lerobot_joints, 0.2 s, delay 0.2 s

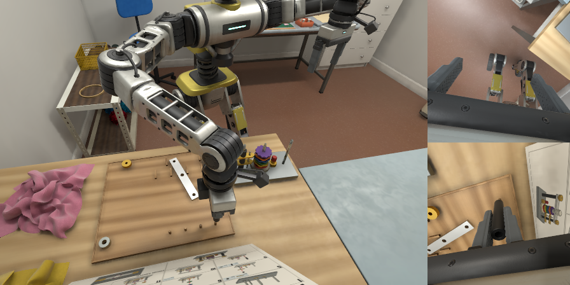R joints 94 49 -104 70 -84 80 -46, 535 -352 85, 0 0 -100, 92 -40 0, 17. L joints 111 49 -87 116 111 -101 69, 362 178 256, 0 0 -100, 0 -100 0, 110. Torso joints 355. Base. Camera 741 -510 571, -59 40 -71, 54 84 2
{"right_j1.pos": 94.1, "right_j2.pos": 48.8, "right_j3.pos": -104.0, "right_j4.pos": 70.3, "right_j5.pos": -83.9, "right_j6.pos": 80.5, "right_j7.pos": -45.7, "right_grip.pos": 16, "left_j1.pos": 110.8, "left_j2.pos": 49.3, "left_j3.pos": -86.8, "left_j4.pos": 116.2, "left_j5.pos": 110.9, "left_j6.pos": -100.7, "left_j7.pos": 69.4, "left_grip.pos": 100, "t1.pos": 354.7, "forward.pos": 0.0, "left.pos": 0.0, "turn_left.pos": 0.0}

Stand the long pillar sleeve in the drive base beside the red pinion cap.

{"right_j1.pos": 99.7, "right_j2.pos": 44.3, "right_j3.pos": -101.1, "right_j4.pos": 80.8, "right_j5.pos": -82.6, "right_j6.pos": 86.9, "right_j7.pos": -30.8, "right_grip.pos": 0, "left_j1.pos": 110.8, "left_j2.pos": 49.2, "left_j3.pos": -86.8, "left_j4.pos": 116.2, "left_j5.pos": 110.9, "left_j6.pos": -100.7, "left_j7.pos": 69.4, "left_grip.pos": 100, "t1.pos": 354.8, "forward.pos": 0.0, "left.pos": 0.0, "turn_left.pos": 0.0}
